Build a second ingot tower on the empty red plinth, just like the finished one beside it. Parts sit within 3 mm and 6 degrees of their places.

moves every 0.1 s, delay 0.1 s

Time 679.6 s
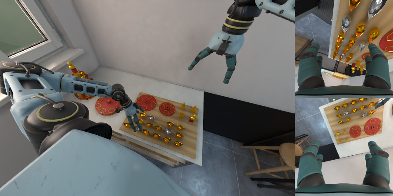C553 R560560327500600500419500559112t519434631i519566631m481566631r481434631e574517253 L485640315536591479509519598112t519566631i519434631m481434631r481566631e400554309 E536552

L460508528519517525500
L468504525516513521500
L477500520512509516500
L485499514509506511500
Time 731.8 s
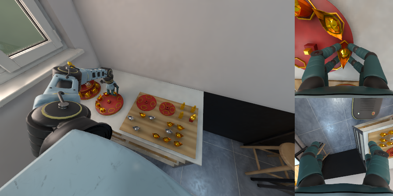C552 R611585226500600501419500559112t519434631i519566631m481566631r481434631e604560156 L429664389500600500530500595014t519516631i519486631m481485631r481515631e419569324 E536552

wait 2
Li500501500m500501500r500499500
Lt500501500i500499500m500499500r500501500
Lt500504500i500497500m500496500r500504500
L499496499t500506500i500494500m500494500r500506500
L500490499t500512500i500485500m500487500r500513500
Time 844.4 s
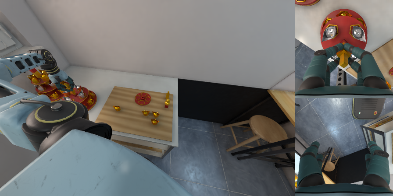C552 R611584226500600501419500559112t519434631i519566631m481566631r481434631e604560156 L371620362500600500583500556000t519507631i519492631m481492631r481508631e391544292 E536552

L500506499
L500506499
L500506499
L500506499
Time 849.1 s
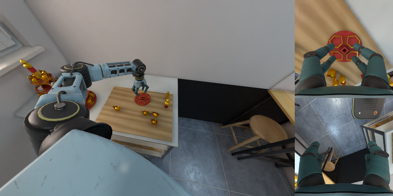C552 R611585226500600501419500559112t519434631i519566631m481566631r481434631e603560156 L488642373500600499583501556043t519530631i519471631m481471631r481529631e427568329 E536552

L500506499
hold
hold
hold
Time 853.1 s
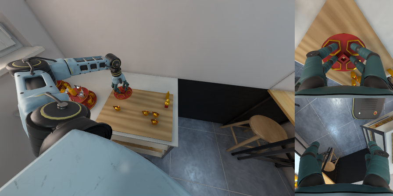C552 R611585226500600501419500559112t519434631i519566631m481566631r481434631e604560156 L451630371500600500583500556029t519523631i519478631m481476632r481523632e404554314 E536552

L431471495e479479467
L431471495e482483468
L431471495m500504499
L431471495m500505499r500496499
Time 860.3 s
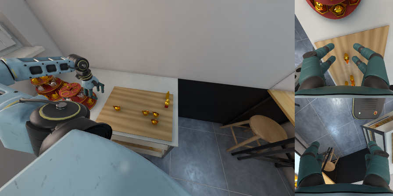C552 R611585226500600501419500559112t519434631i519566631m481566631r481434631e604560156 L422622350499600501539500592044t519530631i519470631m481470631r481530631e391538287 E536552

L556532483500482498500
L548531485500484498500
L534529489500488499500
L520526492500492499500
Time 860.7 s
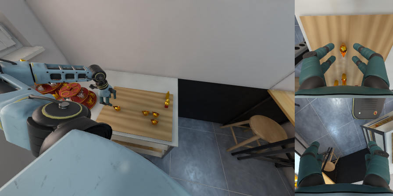C552 R611585226500600501419500559112t519434631i519566631m481566631r481434631e604560156 L443634344499600500517500598044t519530631i519470631m481470631r481530631e394543299 E536552

L509519496
L503512498
hold
hold
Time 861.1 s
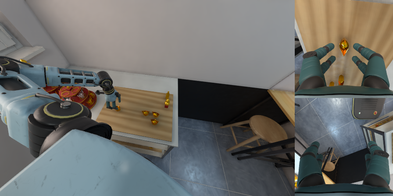C552 R611585226500600501419500559112t519434631i519566631m481566631r481434631e604560156 L446640343500600500512500599044t519530631i519470631m481470631r481530631e396545302 E536552

hold
hold
L499511500t500488500i500512500m500512500r500488500
L499521500500501500500
L498527500t500489500i500512500m500512500r500488500
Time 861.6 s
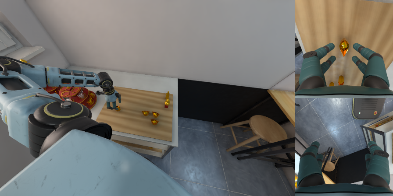C552 R611585226500600501419500559112t519434631i519566631m481566631r481434631e604560156 L446641343500600500512500599039t519527631i519472631m481472631r481528631e396546302 E536552

L498526501500502500500i500505500m500506500r500495500
L498519500t500498499i500502499m500503499r500498499
L499512499t500497499i500503499m500503499r500497499
L499506499t500499500i500502500m500501500r500498500
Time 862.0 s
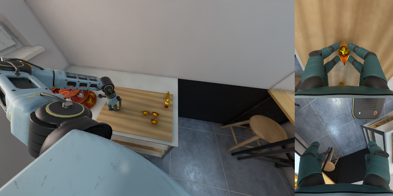C552 R611585226500600501419500559112t519434631i519566631m481566631r481434631e604560156 L446650343500600500514500599018t519516631i519482631m481483631r481517631e398549306 E536552

Lt500499500i500502500m500502500r500498500
hold
Lt500498499i500502499m500503499r500498499
hold
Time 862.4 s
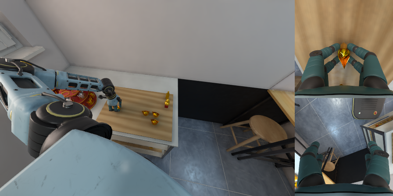C552 R611585226500600501419500559112t519434631i519566631m481566631r481434631e604560156 L446651344500600500514500599014t519515631i519484630m481485631r481516631e398549307 E536552

Lt500499500
hold
L500498500
L499490500i500501500
L497481500500498500500
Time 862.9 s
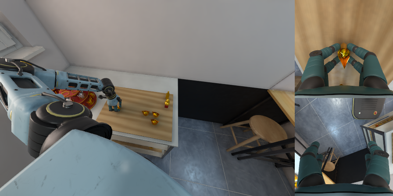C552 R611585226500600501419500559112t519434631i519566631m481566631r481434631e604560156 L446651344500600500514500599014t519515631i519484630m481485631r481516630e398549306 E536552

L488472502500492500500
L477467504500486500500e488484476
L466464507500480500500
L459463509500477500500
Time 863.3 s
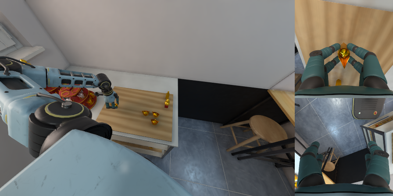C552 R611585226500600500419500559112t519434631i519566631m481566631r481434631e604560156 L441642345500600500505500600014t519515631i519484631m481485631r481516630e396545302 E536552

L454464510500475500500
L452465510500475500500
L452466510500475500500
L452466511500475500500
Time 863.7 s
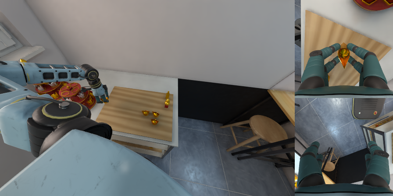C552 R611584226500600501419500559112t519434631i519566631m481566631r481434631e604560156 L427631348500600500477500597014t519515631i519484631m481485631r481516630e392539292 E536552

L452466511500475500500e496492480
L452466511500475500500r500499500e496494481
L452466510500475500500e497495484
L452466510500475501500e499495489
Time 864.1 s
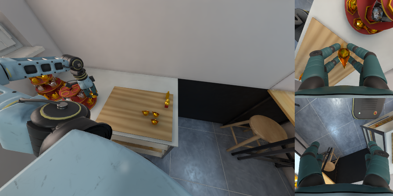C552 R611585226500600501419500559112t519434631i519566631m481566631r481434631e604560156 L412620352500600500451500587014t519515631i519484631m481485631r481516630e391536285 E536552

L452466510500475501500r500498500e500495493
L451467510500475501500e500497497
L450470511500475500500e500500501
L448473512500475500500
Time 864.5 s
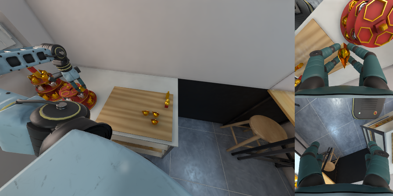C552 R611584226500600501419500559112t519434631i519566631m481566631r481434631e604560156 L396609356500600500429500570014t519515631i519484631m481485631r481516631e390534282 E536552

L446478512500475500500
L445484512500475501500m500501500
L444492512500475501500
L445501512500475501500
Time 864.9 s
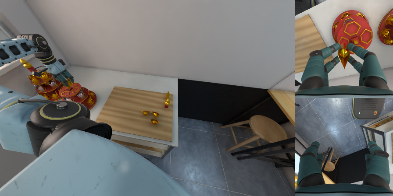C552 R611585226500600501419500559112t519434631i519566631m481566631r481434631e604560156 L379602360501600500412501547014t519515631i519484631m481485631r481516631e391535285 E536552

L450511511500477501500
L459519509500480501500r500499500
L473524506501486502500
L485524503501491502500i500501500m500501500
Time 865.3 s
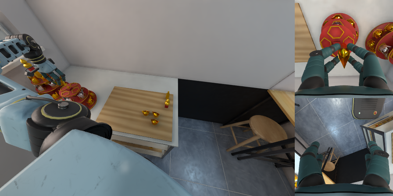C552 R611584226500600501419500559112t519434631i519566631m481566631r481434631e604560156 L363605364502600500403502524014t519515631i519484631m481485631r481516631e393539293 E536552

L494519501i500500501r500500499
L498513499
L500507499500500501500
Li500501499
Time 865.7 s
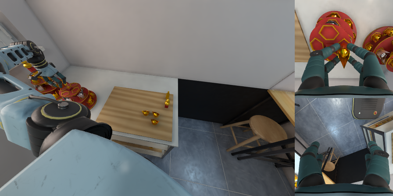C552 R611584226500600501419500559112t519434631i519566631m481566631r481434631e604560156 L360612364500600500402500518015t519515631i519484631m481485631r481516630e394542297 E536552

hold
hold
hold
Li500502499m500502499r500498500
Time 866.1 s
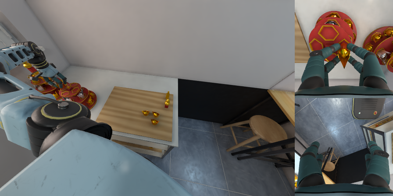C552 R611584226500600501419500559112t519434631i519566631m481566631r481434631e604560156 L361612364500600500402500519014t519515631i519484631m481485631r481516630e394542297 E536552

hold
L501499499
hold
Li500501500
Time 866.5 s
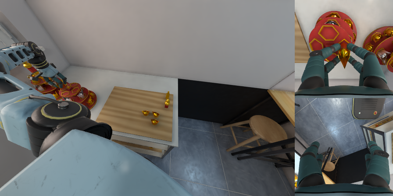C552 R611584226500600501419500559112t519434631i519566631m481566631r481434631e604560156 L361612364500600500402500519014t519515631i519485630m481486631r481516631e394542297 E536552

hold
hold
L500503499500502500500
L500507499500505500500
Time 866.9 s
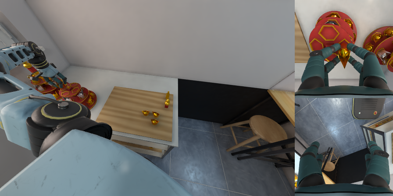C552 R611584226500600501419500559112t519434631i519566631m481566631r481434631e604560156 L361612364500600500402500519014t519515631i519484631m481486631r481516631e394542297 E536552

L501509499500505500500
L501508499500504500500m500501500
L501506499
L500504499
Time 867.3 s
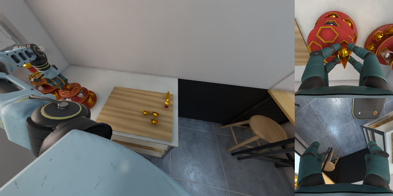C552 R611584226500600501419500559112t519434631i519566631m481566631r481434631e604560156 L361615364500600500403500524014t519515631i519484631m481485631r481516631e394543297 E536552

Lr500499500
Li500501500
Lm500501500
Li500500501
Lr500500499
Li500500499
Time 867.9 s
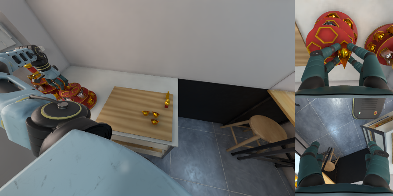C552 R611585226500600501419500559112t519434631i519566631m481566631r481434631e604560156 L361616364500600500403500524014t519515631i519484631m481485631r481516631e394543297 E536552

Li500500499m500500499r500499500
L500499499500501500500m500499500r500500501
Lt500502500i500498500m500498500r500502500
Lt500505500i500496500m500496500r500504500
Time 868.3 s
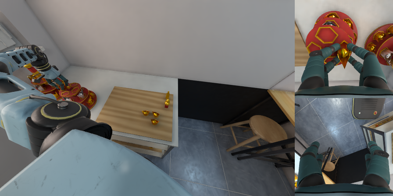C552 R611585226500600501419500559112t519434631i519566631m481566631r481434631e604560156 L361616364500600500403500524015t519515631i519484631m481485631r481516631e394543297 E536552

L501497499t500512500i500490500m500489500r500510500
L501494499t500513500i500488500m500487500r500512500
L500484499
L500470499m500494500
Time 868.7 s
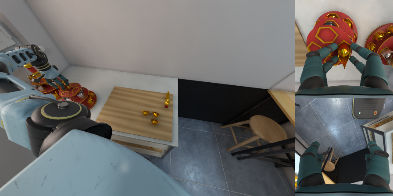C552 R611584226500600501419500559112t519434631i519566631m481566631r481434631e604560156 L361615364500600500403500525034t519525631i519475631m481476631r481524631e394543297 E536552

L506461497500502500500e497490489
L516460495500505500500e496486483
L531467492500510500500e494485476
L547478489500514500500
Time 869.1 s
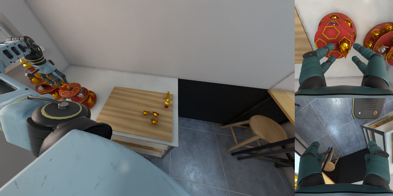C552 R611584226500600500419500559112t519434631i519566631m481566631r481434631e604560156 L362605364500600500404500527043t519530631i519470631m481470631r481529631e393540294 E536552

L559492486500517499500
L566505484500519499500
L569514483500519499500
L570519484500519499500e498496486
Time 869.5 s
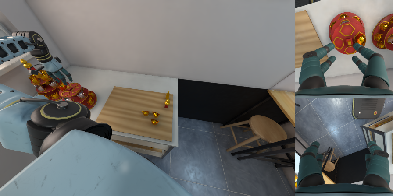C552 R611585226500600500419500559112t519434631i519566631m481566631r481434631e604560156 L379601360499600500410499543043t519530631i519470631m481470631r481530631e391535285 E536552

L570520484499520499500e499499492
L571520484499520498500e499501497
L571520483499520498500e500502502
L571519483500519498500e501503507
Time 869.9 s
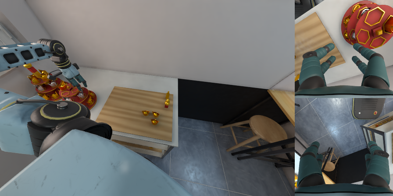C552 R611584226500600500419500559112t519434631i519566631m481566631r481434631e604560156 L401607356498600500421498561043t519530631i519470631m481470631r481530631e391533282 E536552

L570519483500520499500e502505513
L570519483500520499500e503507519
L570519483499520499500e504511525
L570519483499519499500
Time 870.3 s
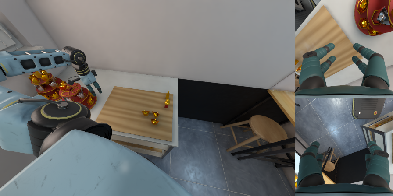C552 R611584226500600501419500559112t519434631i519566631m481566631r481434631e604560156 L423613350499600501436499577043t519530631i519470631m481470631r481530631e391534285 E536552

L570519483499519499500
L570519483500519499500
L570518484500520499500
L569518484500520499500
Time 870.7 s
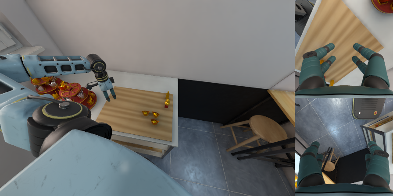C552 R611585226500600501419500559112t519434631i519566631m481566631r481434631e604560156 L446619345499600500454500589043t519530631i519470631m481470631r481530631e394539296 E536552

L569518484500519499500
L569518483500519499500
L569519483500519499500
L568519484500519499500
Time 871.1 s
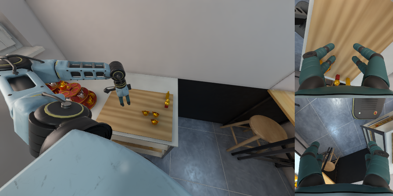C552 R611585226500600501419500559112t519434631i519566631m481566631r481434631e604560156 L468626340499600500475500597043t519530631i519470631m481470631r481530631e401551311 E536552

L564521484500519499500
L558523485501517499500e545538528
L546524488501514499500e539530520
L531523492501510499500e527521512
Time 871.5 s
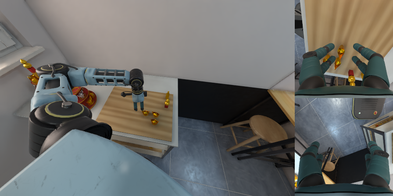C552 R611585226500600501419500559112t519434631i519566631m481566631r481434631e604560156 L490633335499600499496501600043t519530631i519470631m481470631r481530631e415566323 E536552

L517520496e517513506
L507515498500503499500
L501509499
hold
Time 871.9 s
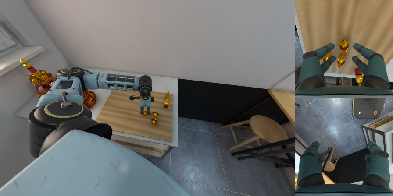C552 R611585226500600501419500559112t519434631i519566631m481566631r481434631e603560156 L498640333499600500504500600043t519530631i519470631m481470631r481530631e423571326 E536552

hold
hold
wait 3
L498500500
hold
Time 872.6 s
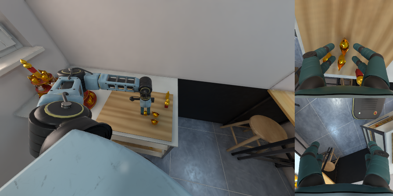C552 R611585226500600501419500559112t519434631i519566631m481566631r481434631e604560156 L498641333500600500505500600043t519530631i519470631m481470631r481530631e423572326 E536552

hold
hold
hold
L499510500501501500500t500488500i500511500m500512500r500489500
L498520500501502500500
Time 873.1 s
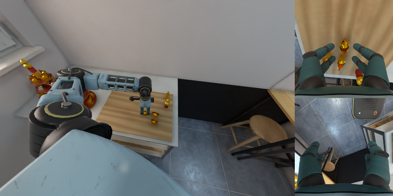C552 R611585226500600501419500559112t519434631i519566631m481566631r481434631e604560156 L498641334500600500505500600042t519529631i519470631m481471631r481529631e423571326 E536552

L498527500500502500500t500489500i500512500m500512500r500488500
L497526500500502500500i500505500m500505500r500495500
L498520500i500504500m500504500r500496500
L498513500t500498499m500503499r500498499
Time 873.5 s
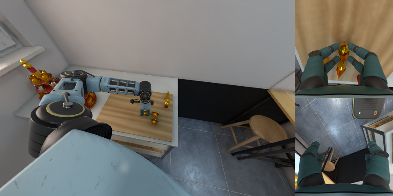C552 R611585226500600501419500559112t519434631i519566631m481566631r481434631e604560156 L497649334500600500507500600018t519516631i519482631m481483631r481518631e424574326 E536552

Lt500499500m500501500r500498500
Lt500498499i500502499m500502499r500498499
Lt500499500
hold
Li500501500m500502500
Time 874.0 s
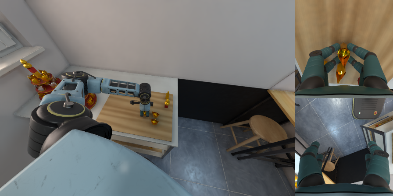C552 R611585226500600501419500559112t519434631i519566631m481566631r481434631e604560156 L497651334500600500508500600015t519515631i519484631m481485631r481516630e424575325 E536552

Lr500499500
hold
L499498499
L498491499
L495482500500501500500
L482474502
L467470504
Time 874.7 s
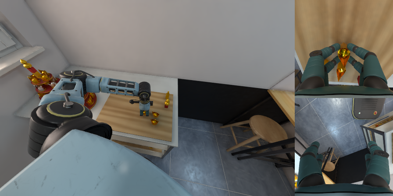C552 R611585226500600501419500559112t519434631i519566631m481566631r481434631e604560156 L496648334500600500508500600015t519515631i519484631m481485631r481516631e423574325 E536552

L450470506500501500500
L439471508500502500500t500499500
L433472509
L430474509499502500500
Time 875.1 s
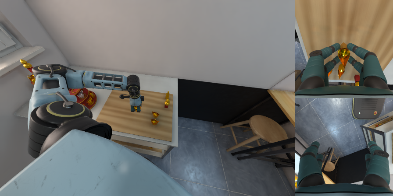C552 R611585226500600501419500559112t519434631i519566631m481566631r481434631e604560156 L481638336500600501510499600015t519515631i519484631m481485631r481516631e411563320 E536552

L429475509499502501500r500498500
L429475509e468453452
L429475509500502501500e475458451
L430475509
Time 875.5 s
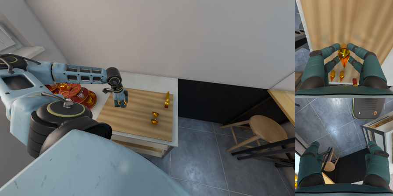C552 R611585226500600501419500559112t519434631i519566631m481566631r481434631e604560156 L458630340500600500512500599014t519515631i519484631m481485631r481516631e398547306 E536552

L429475508500502500500
L429475508m500501500r500499500
L429475509500502500500i500499500
L430475509500502501500m500500499r500500499e495485464
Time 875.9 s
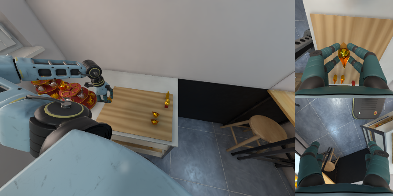C552 R611585226500600501419500559112t519434631i519566631m481566631r481434631e604560156 L436622343501600500514500599014t519515631i519484631m481485631r481516631e393535290 E536552

L430475509e496490468
L430475509500502501500t500501500e497494473
L429476508t500500499i500502500m500502500r500499500e498496479
L430475509500502501500t500499500r500498500e498500485
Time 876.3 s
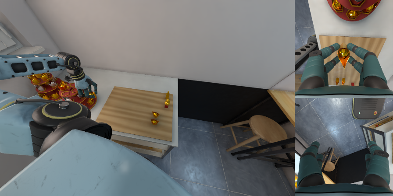C552 R611585226500600501419500559112t519434631i519566631m481566631r481434631e604560156 L413614346501600500516500599016t519515631i519483631m481484630r481516630e391530279 E536552

L429476509m500502500
L430478509500502501500
L430483509
L432488508500502501500r500499500
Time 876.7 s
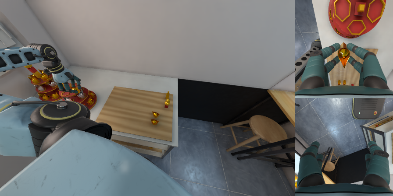C552 R611585226500600501419500559112t519434631i519566631m481566631r481434631e604560156 L390607349501600500518500598014t519515631i519484631m481485631r481516631e391531276 E536552

L441497507m500501500
L452507506
L469516504t499500500i500500499r500500499
L483520502
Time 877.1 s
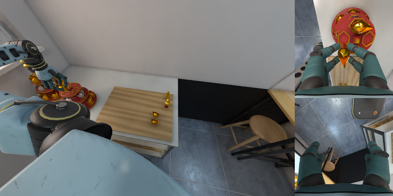C552 R611584226500600501419500559112t519434631i519566631m481566631r481434631e604560156 L371606352501600500519500598014t519515631i519484631m481485631r481516631e390533279 E536552

L494519501r500501500
L499513500r500500501
L500507500t500499499i500501500m500502499r500498500
Li500502500
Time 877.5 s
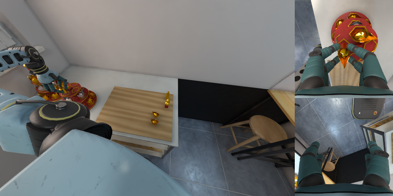C552 R611584226500600501419500559112t519434631i519566631m481566631r481434631e604560156 L369612352500600500519500598015t518515631i519484630m481485631r481517631e390536282 E536552

hold
Lm500502499
hold
hold
Lt501498500
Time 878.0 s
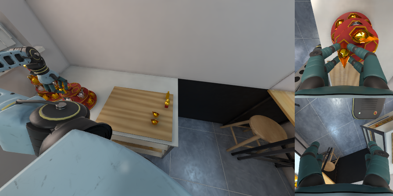C552 R611585226500600501419500559112t519434631i519566631m481566631r481434631e604560156 L368612352500600500519500598014t518515630i519484630m481485631r481516631e390536282 E536552

L501499499
hold
L502499499
Lt500499500
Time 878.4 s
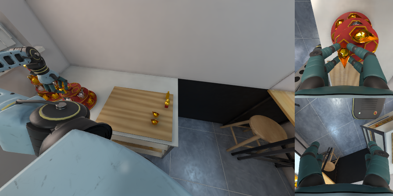C552 R611585226500600501419500559112t519434631i519566631m481566631r481434631e604560156 L369612352500600500519500598014t519514631i519484631m481485630r481516631e390536282 E536552

hold
Lt499500500i500501500m500501500r500499500
hold
hold
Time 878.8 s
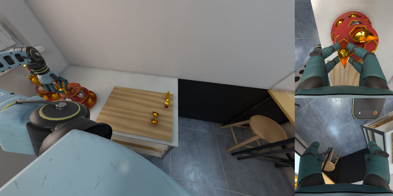C552 R611585226500600501419500559112t519434631i519566631m481566631r481434631e604560156 L369612352500600500519500598014t519514631i519484631m481485631r481516631e390536282 E536552

L500504499500503500500
L500508499500506500500i499500500m500501500r499500500
L500510500500507500500
L500508500500505500500
